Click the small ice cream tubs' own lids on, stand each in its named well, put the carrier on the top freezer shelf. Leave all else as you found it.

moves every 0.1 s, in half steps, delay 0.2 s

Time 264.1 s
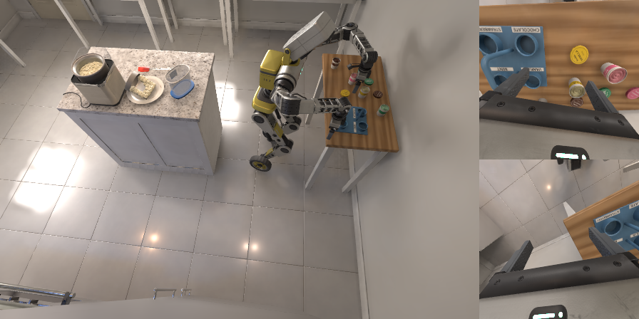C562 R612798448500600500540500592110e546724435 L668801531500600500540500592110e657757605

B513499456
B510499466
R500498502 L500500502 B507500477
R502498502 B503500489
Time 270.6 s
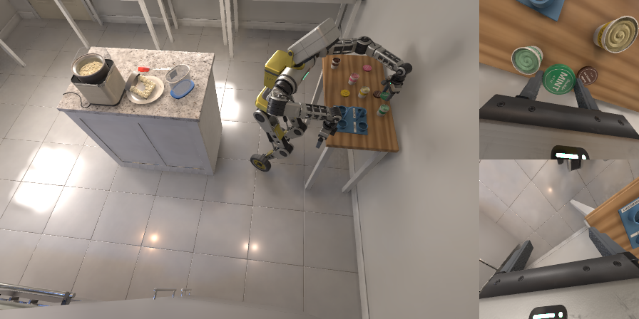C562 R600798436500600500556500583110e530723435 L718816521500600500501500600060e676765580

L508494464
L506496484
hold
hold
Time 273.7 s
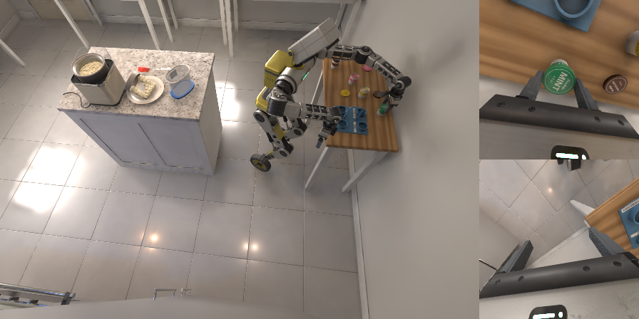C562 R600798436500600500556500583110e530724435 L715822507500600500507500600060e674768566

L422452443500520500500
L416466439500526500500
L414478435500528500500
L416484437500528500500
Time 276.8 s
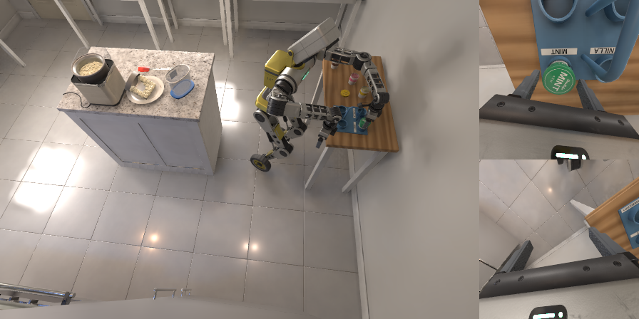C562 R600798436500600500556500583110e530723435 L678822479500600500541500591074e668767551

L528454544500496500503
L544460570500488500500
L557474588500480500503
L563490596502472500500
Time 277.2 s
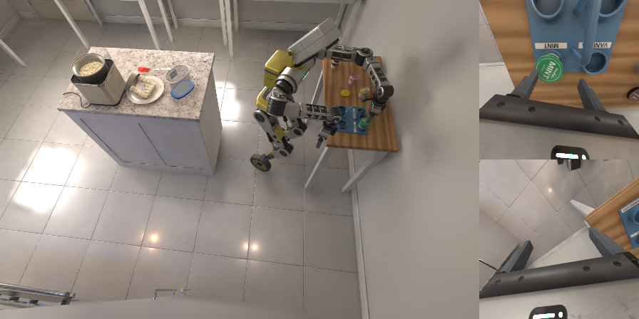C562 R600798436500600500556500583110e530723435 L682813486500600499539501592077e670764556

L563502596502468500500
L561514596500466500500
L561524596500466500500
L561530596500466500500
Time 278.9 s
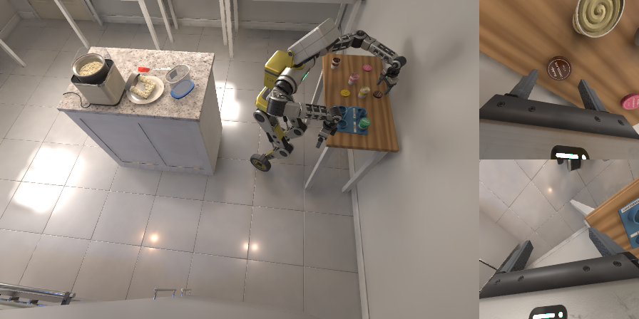C562 R600798436500600500556500583110e530724435 L721824547500600500473500596080e674769601

L500524498
L500542498
L500552498
L500544500
L498530500
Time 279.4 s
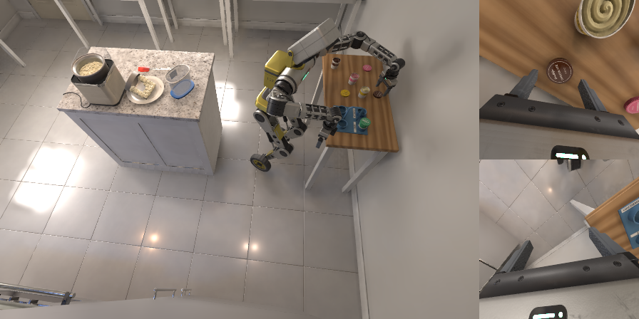C562 R600798436500600500556500583110e530724435 L721829547500600500473500596080e674771601

L498518500
L500512500
hold
hold
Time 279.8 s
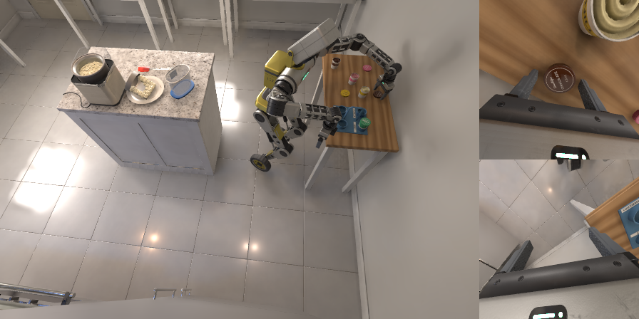C562 R600798436500600500556500583110e530724435 L721836547499600500473500596080e674773601

L500500500500500498466
hold
hold
hold
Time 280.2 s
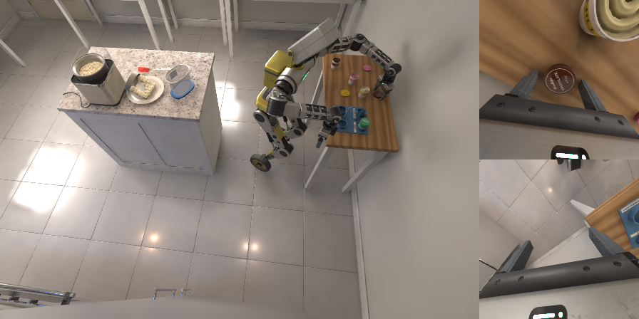C562 R600798436500600500556500583110e530724435 L721837547500600500473500596078e674774601

hold
hold
L500488500
L496472504
L486452516500498500500
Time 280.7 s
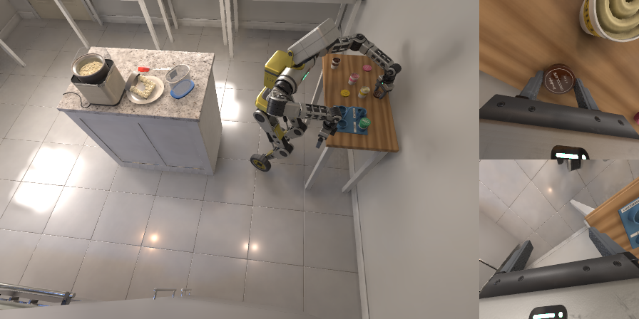C562 R600798436500600500556500583110e530724435 L721837547500600500473500596060e674774601

L474438534500496502500
L456436558500490502500
L443446578500482500500
L435458588500478500500
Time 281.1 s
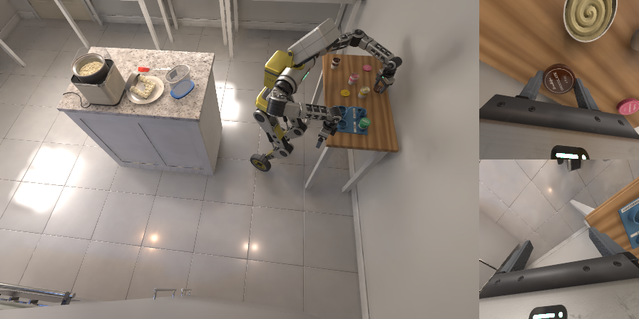C562 R600798436500600500556500583110e530724435 L718828551500600500471500596060e672770607

L431466590500476502500
L427474590500472502500
L427480590502470502500
L427484592502470502500
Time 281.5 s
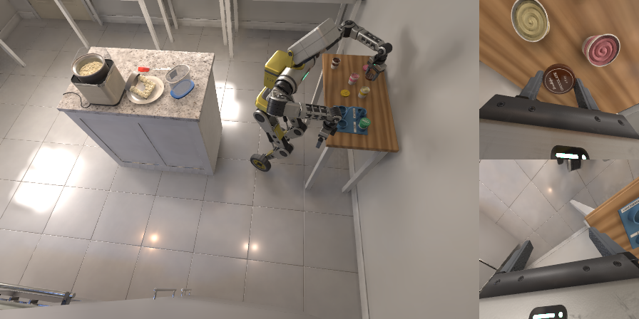C562 R600798436500600500556500583110e530724435 L703817571501600500455501589060e662769627

L425488592500470502500
L425494592500470502500
L425496592500470502500
L423500591500472502500e388524549
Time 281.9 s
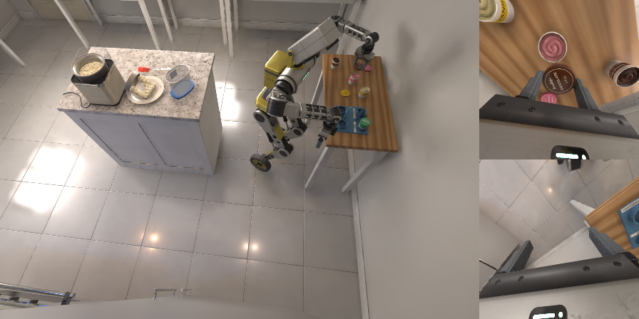C562 R600798436500600500556500583110e530724435 L687814591501600500436501577060e644771645

L423502589500474502500e384514539
L431502580500478502500e386484529
Re500498500 L440500570502484502500e394464519
L458500548502490500500e422474509
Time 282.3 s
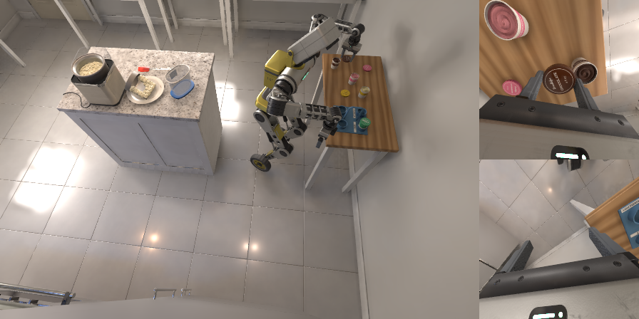C562 R600798436500600500556500583110e530724435 L672814608500600499423501564060e620775656

L476500530500494500500
L490500514
hold
hold
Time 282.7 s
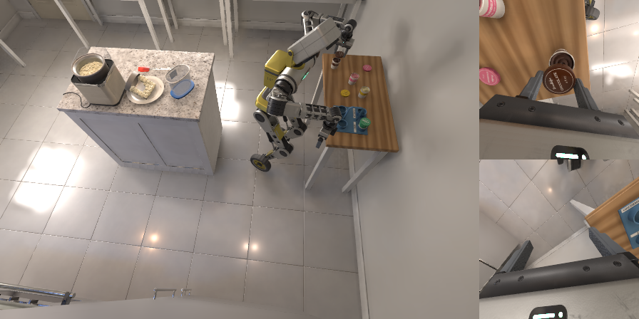C562 R600798436500600500556500583110e530723435 L662814620500600500417500556060e602770658

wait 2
L496510494494500504500
L492522488488500508500
L492526486486500510500
L492526488486500510500
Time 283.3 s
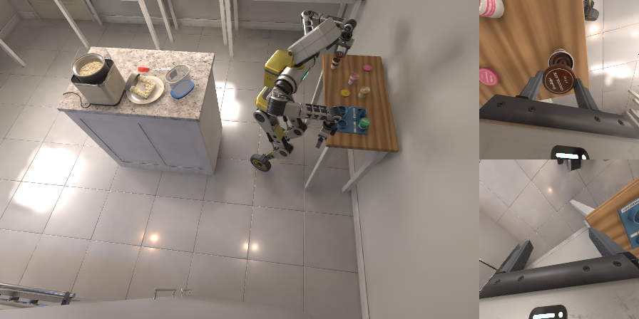C562 R600798436500600500556500583110e530723435 L662814620499600498417500556060e602770658

L494520490490500506500
L496512494
L496508494
L496508496
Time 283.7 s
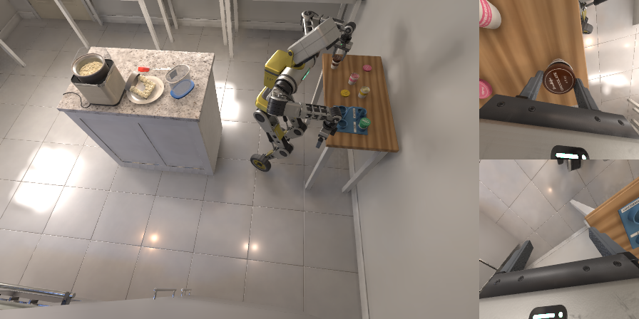C562 R600798436500600500556500583110e530723435 L660820617492599489417500556060e601770658

L496506496504500496500
L498506496508500494500
L500508498514500492500
L500510500516500490500
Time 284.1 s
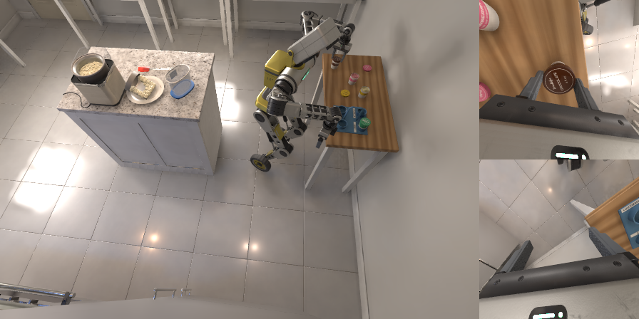C562 R600798436500600500556500583110e530723435 L659821616493599490417500556060e601770659

L500514502512500492500e500504500
L500520500
L500526500
L500530500
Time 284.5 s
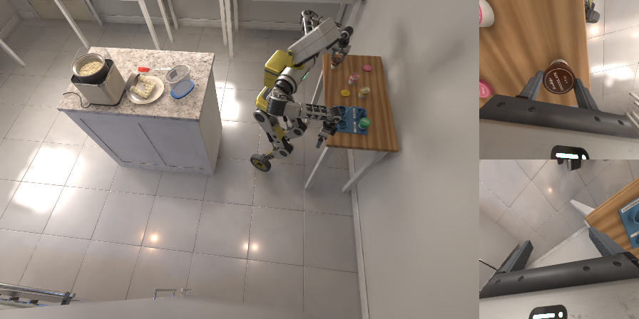C562 R600798436500600500556500583110e530723435 L659823616499600499417500556060e601770658

hold
hold
hold
L500510502
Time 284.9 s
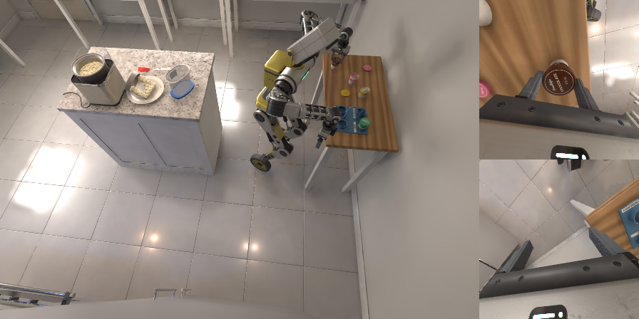C562 R600798435500600500556500583110e530723435 L659824616501600501417500556060e601770659

L500496498
L500472480
L500450456500498500500
L502450426500496500500
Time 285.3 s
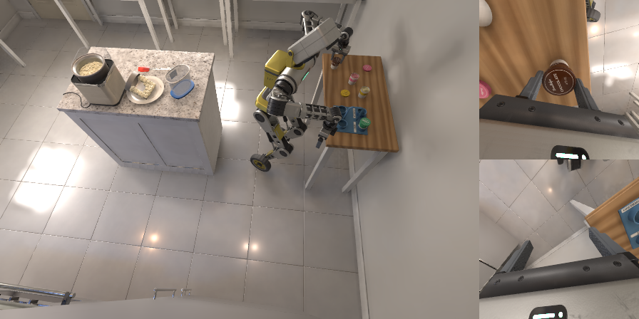C562 R600798436500600500556500583110e530724435 L659823615500600500417500556060e601770658

L503460402500494500500
L501468390500492500500e620506477
L499474388500490500500
L499478388498488500500
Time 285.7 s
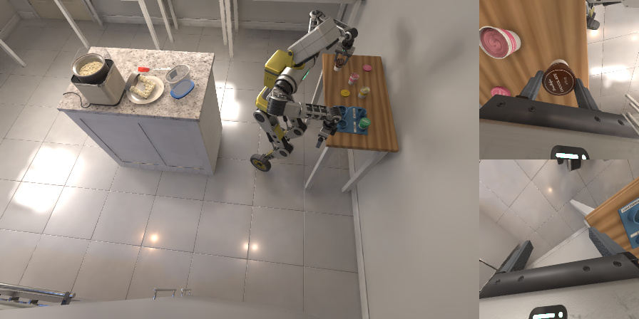C562 R600798436500600500556500583110e530723435 L659813598500600501415500553060e616769657

L499480386498486500500
L497480386500486500500
L495482386500486500500
L495484386498486500500
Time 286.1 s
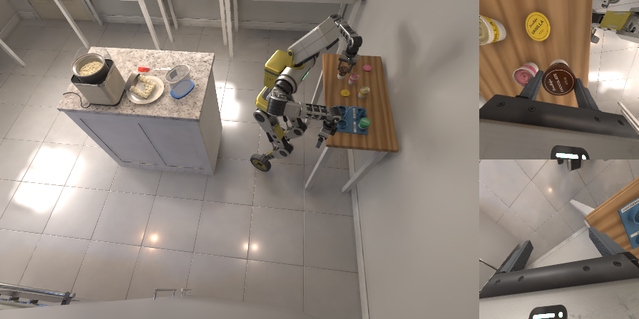C562 R600798436500600500556500583110e530723435 L659808573500600500411500545060e644769645

L493486384498486500500e581492381
L489490384498486500500e565484380
L485494386498488500500
L479498386498488500500
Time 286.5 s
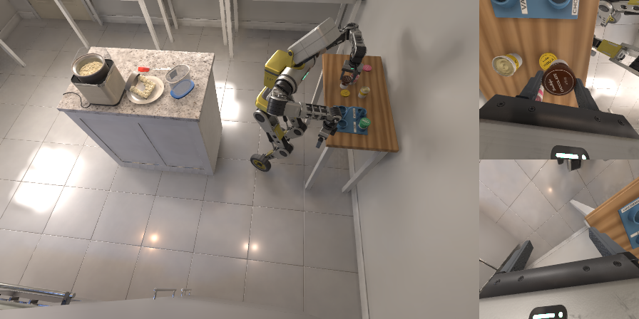C562 R600798436500600500556500583110e530723435 L658805548500600501407500536060e666769620

L477500388500488500500
L481498400500490500500
L487496416498494500500
L494496440498496498500
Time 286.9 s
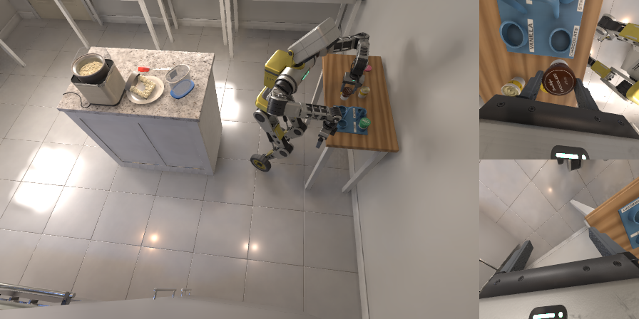C562 R600798436500600500556500583110e530723435 L653805524499600501404499527060e675766593

L498498464
L500498484
L500500496
hold
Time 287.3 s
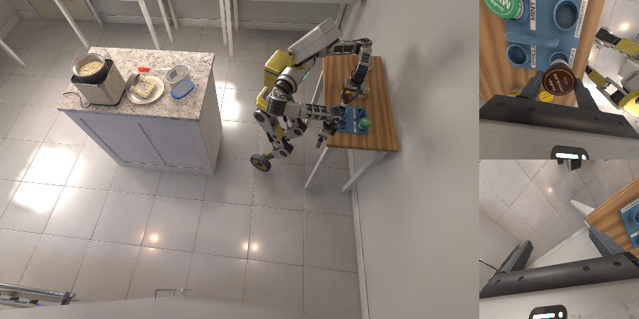C562 R600798436500600500556500583110e530723435 L652804512500600500403500525060e676765579

hold
hold
L500512502
L500526502
L502544500
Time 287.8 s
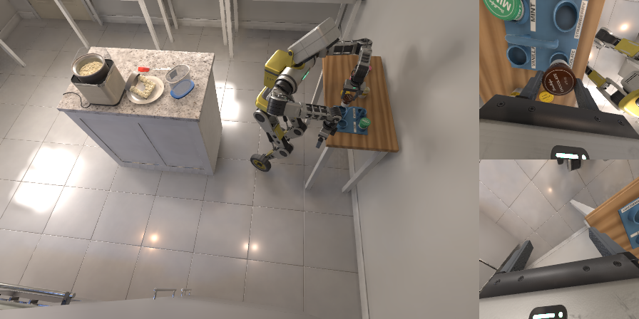C562 R600798436500600500556500583110e530723435 L652804512500600500403500525060e675765578

L502554500
L500554502
L498546500
L500534500
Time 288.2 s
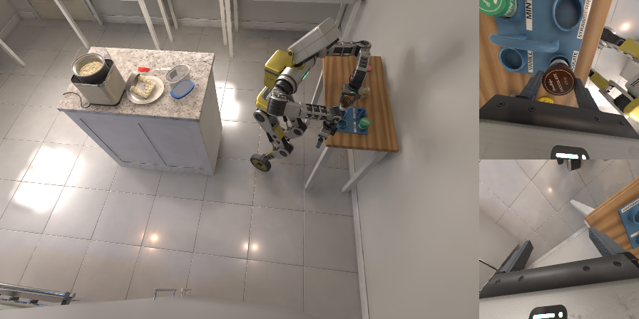C562 R600798436500600500556500583110e530723435 L652815512500600500403500525060e676770579

L500524500
L500516500
L500512500500500500514
L500506500
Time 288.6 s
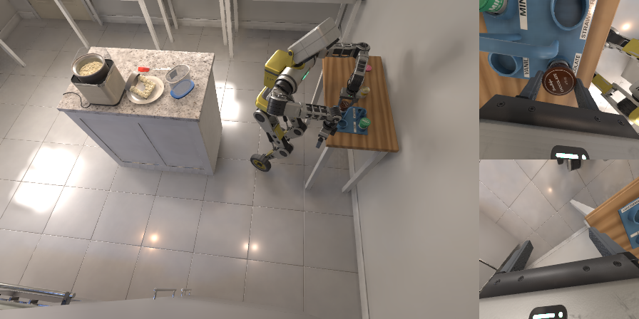C562 R600798436500600500556500583110e530723435 L652821512500600500403500525060e676774580

hold
hold
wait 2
L500488500
L502474504
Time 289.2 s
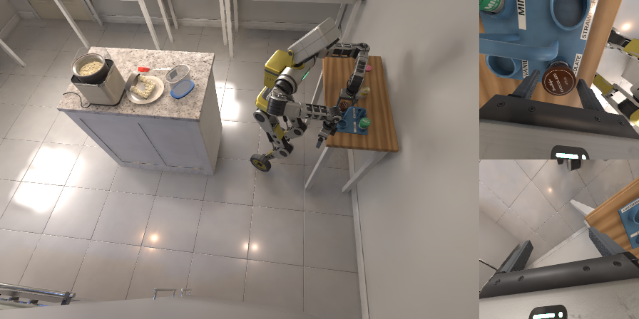C562 R600798436500600500556500583110e530723435 L652823512500600500403500525074e676775580

L508460522
L518454546500500500506
L528470574
L535496596
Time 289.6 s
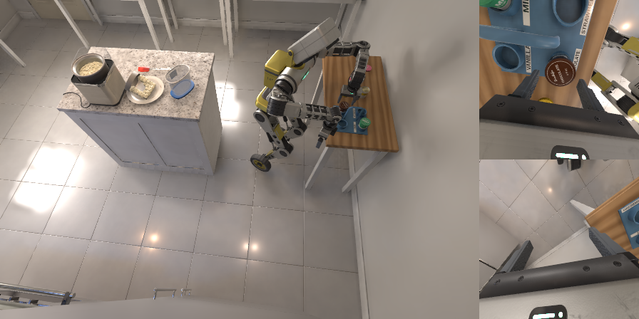C562 R600798436500600500556500583110e530723435 L654816516500600500403500525076e676772582

L535522606e479504620
L533536602
L529540588
L526536572
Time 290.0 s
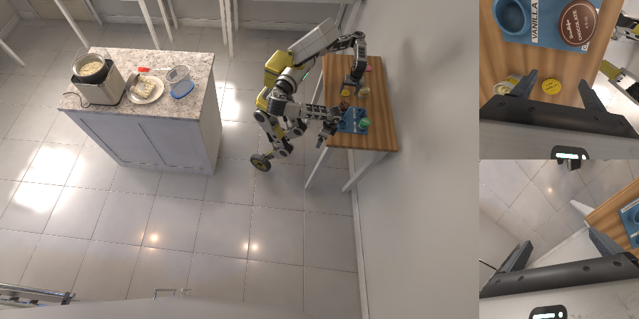C562 R600798436500600500556500583110e530724435 L661817536500600500403500525080e673771604

L520526550
L514514532
L506506514
L502502504
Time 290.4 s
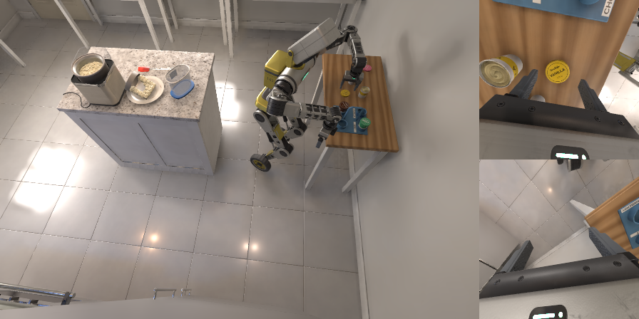C562 R600798436500600500556500583110e530724435 L666824550500600500403500525080e666774621

hold
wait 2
L500510500
L502524500
L502542500
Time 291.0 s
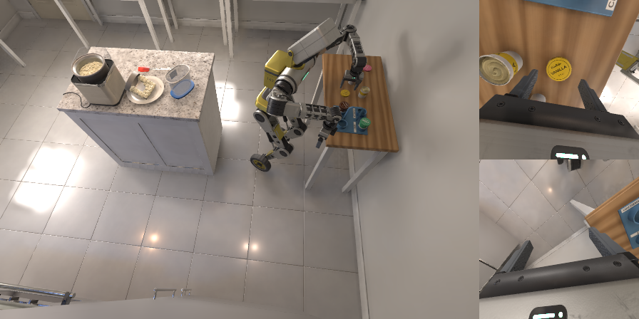C562 R600798436500600500556500583110e530724435 L666824551500600500403500525080e665774623

L502552498
L502544500
L500530500
L500518500
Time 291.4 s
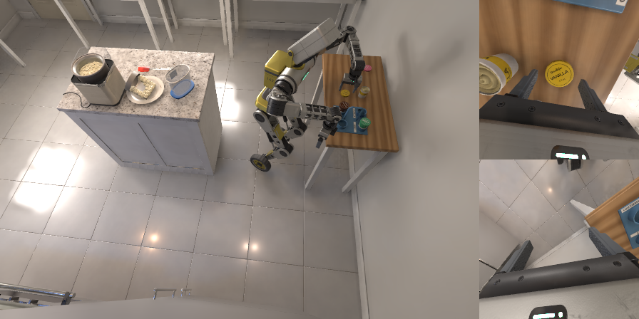C562 R600798436500600500556500583110e530724435 L667832551500600500403500525080e665776623

L500512500
hold
hold
L500500500500500500466
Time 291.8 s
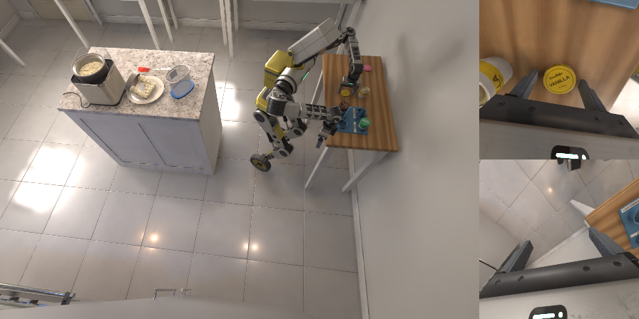C562 R600798436500600500556500583110e530724435 L667837551500600500403500525080e664778623

hold
hold
hold
hold
hold
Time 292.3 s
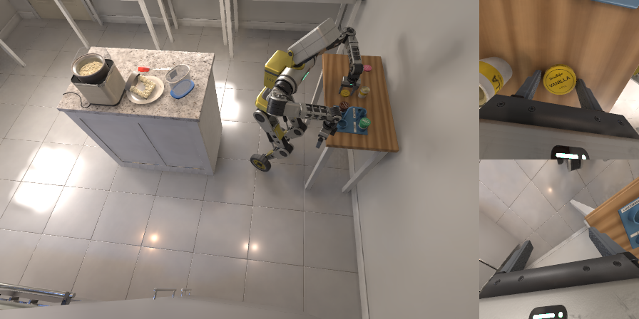C562 R600798436500600500556500583110e530724435 L667837551500600500403500525060e664778623

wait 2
L500490500
L500476500
L504456500
L510438500
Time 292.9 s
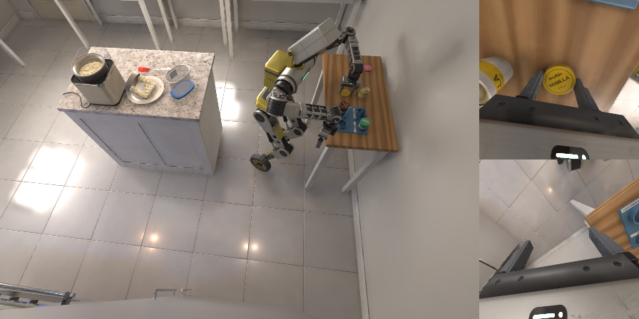C562 R600798436500600500556500583110e530724435 L667836551500600500403500525060e664778623

L530424500
L550420500e508470490
L572436498
L586458495
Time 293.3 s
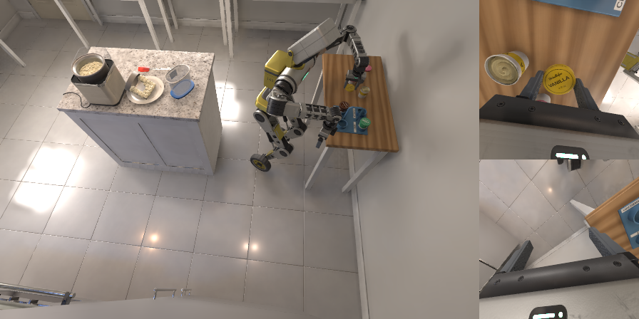C562 R600798436500600500556500583110e530724435 L670824551500600500403500525060e665774623

L586480495
L574492498
L552498500
L530500500
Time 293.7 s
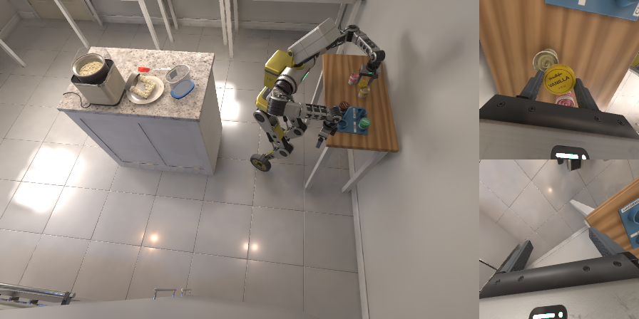C562 R600798436500600500556500583110e530723435 L689814550499600500403499525060e667771619

L514502500
hold
hold
hold
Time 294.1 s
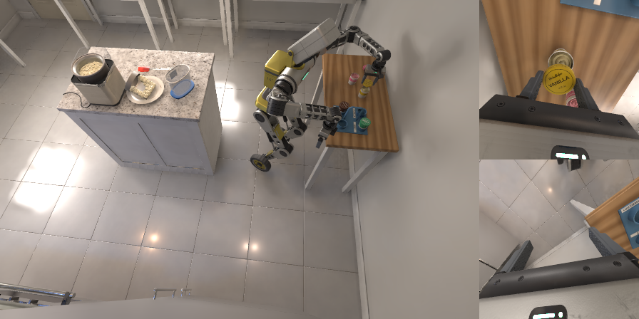C562 R600798436500600500556500583110e530723435 L695813550500600500403500525060e669771616

hold
L498510494492500502500
L498522486486500504500
L496526484482498504500
L496526484482498504500
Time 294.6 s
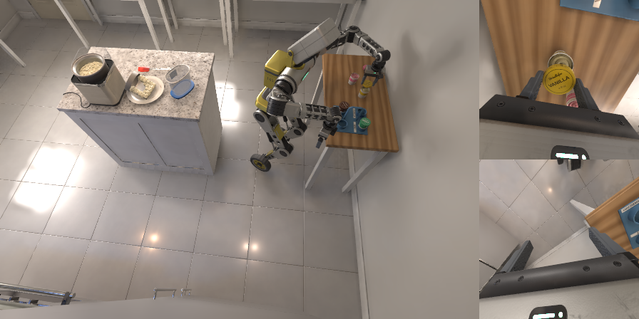C562 R600798436500600500556500583110e530723435 L695815549499600497403500525060e668771617

L498520488488500502500
L500512494
L498508494
L498508494
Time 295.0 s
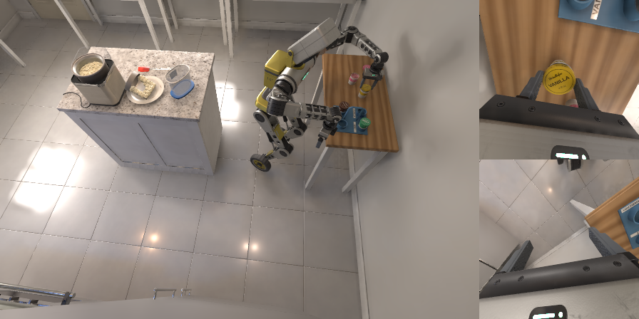C562 R600798436500600500556500583110e530723435 L694820547497599487403500524060e667774619

L498506494506500500500
L500506496510500498500
L500508498516500496500
L500510502520500496500
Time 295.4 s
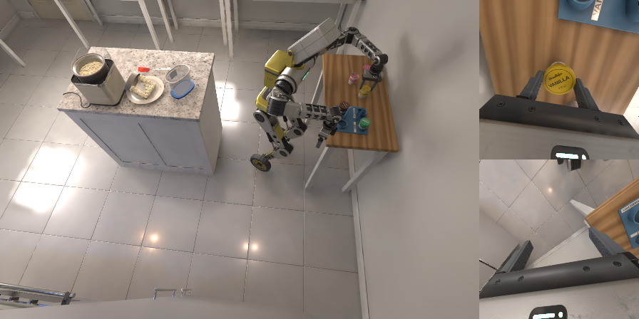C562 R600798436500600500556500583110e530723435 L694822545497599489403500524060e668774618

L500514502514500496500
L500520500
L500526500
L500530500
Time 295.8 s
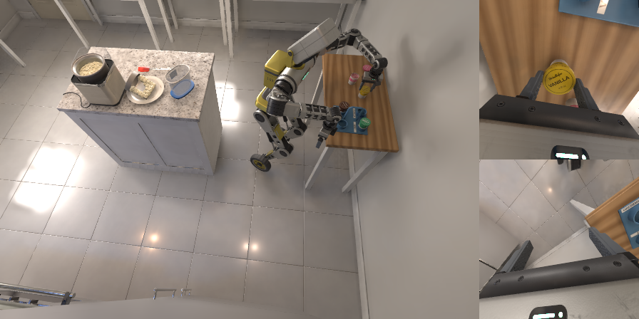C562 R600798436500600500556500583110e530723435 L694823545501600500403501524060e670774613

L500530502
hold
hold
hold
L500518502
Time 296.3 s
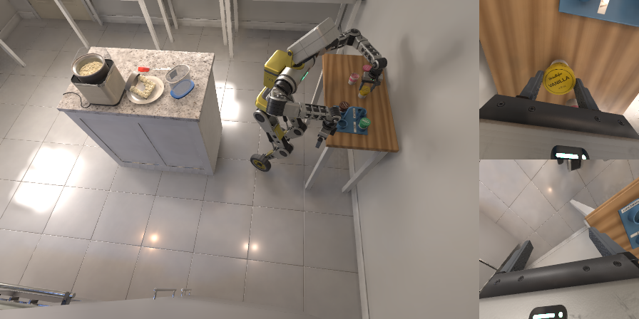C562 R599798436500600500556500583110e530723435 L694823545501600499403501524060e670774613

L500500500
L496468490
L492434474
Re500496500 L484424442e520468446
L475436412
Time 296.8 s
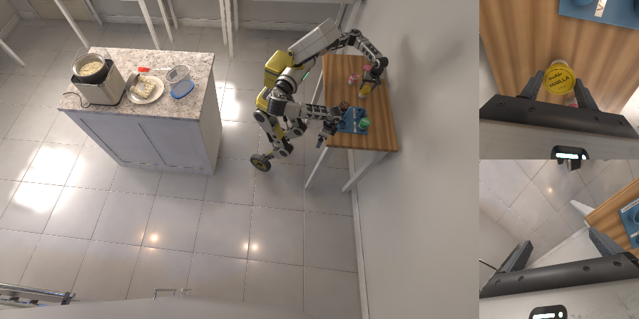C562 R600798436500600500556500583110e530724435 L693819544500600500403500524060e670774613

L471454394
L467470390
L471480398500500500500
L475488412
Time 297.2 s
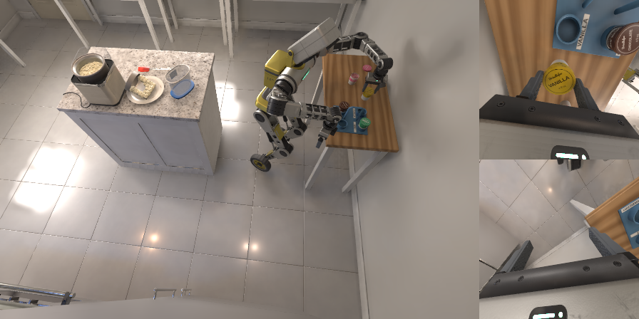C562 R600798436500600500556500583110e530723435 L688806524500600500403500524060e675768597

L482494438
L488496462
L496498482
hold
